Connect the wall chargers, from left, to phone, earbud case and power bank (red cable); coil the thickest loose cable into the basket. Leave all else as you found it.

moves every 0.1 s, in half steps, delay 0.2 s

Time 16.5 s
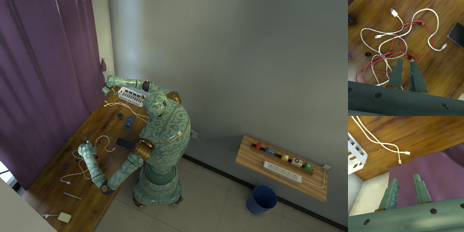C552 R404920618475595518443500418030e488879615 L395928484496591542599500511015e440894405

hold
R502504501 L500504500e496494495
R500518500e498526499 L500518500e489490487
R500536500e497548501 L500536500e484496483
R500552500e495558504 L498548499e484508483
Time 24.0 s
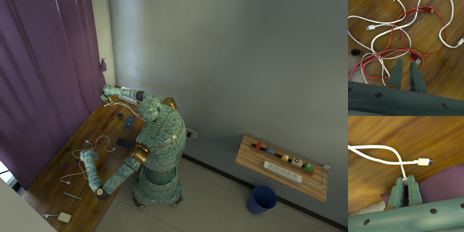C552 R395964633480596519432500427010e476904608 L395949484496591542599499510015e433900399

R505496507
R511494514
R517490524
R523486534
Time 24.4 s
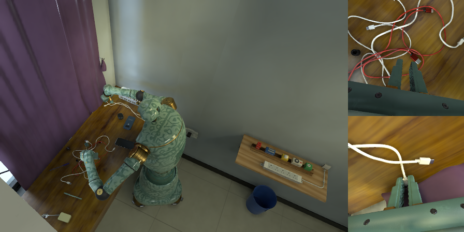C552 R395964635480596519432500427010e477905609 L395949484496591542599499510015e433900399

R526480541500502500500
R528476541500504500500
R526462532500502500500
R523450516500498500500
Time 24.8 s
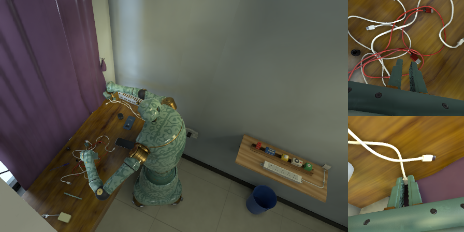C552 R401959644480596519430500428010e482904615 L395949484496591542599499510015e433900399

R517436502501492498500
R513430489499490497500
R508430471498486499500
R507436452498482499500
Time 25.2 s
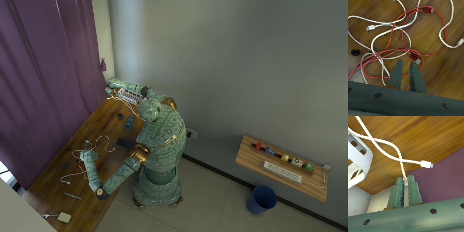C552 R404947644479596518434500425010e487902620 L395949484496591542599499510015e433900398

R503442434498480499500
R500448421498478499500e500488504
R500452412499476497500
R504456410498476499500
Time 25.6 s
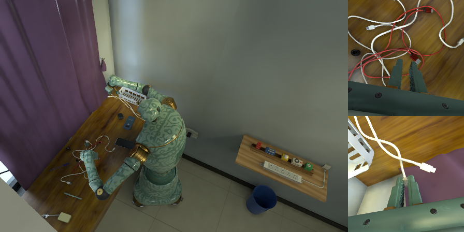C552 R405934631476596515446500416010e488900622 L395949484496591542599499510015e433900399

R508466405498478499500
R516476403498480499500
R521484398498482499500
R526492397498484499500
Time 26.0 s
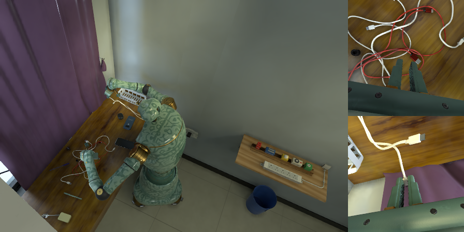C552 R407926612474596511460500408010e487899622 L395949484496591542599499510015e434900399

R528494397499484497500
R526494405499486497500
R520496427498490499500
R511498452498492499500
